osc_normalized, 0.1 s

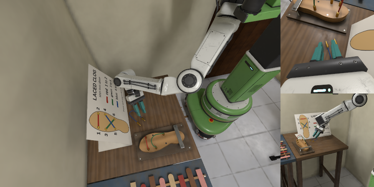R 768 193 63, -18 69 -70, 89 42 18, 28. Base. Camera 772 520 790, -2 -53 -85, -98 16 -7

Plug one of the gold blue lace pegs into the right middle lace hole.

[0.000, 0.007, -0.024, 0.001, 0.077, -0.067, 0.41, 0.000, 0.000, 0.000]
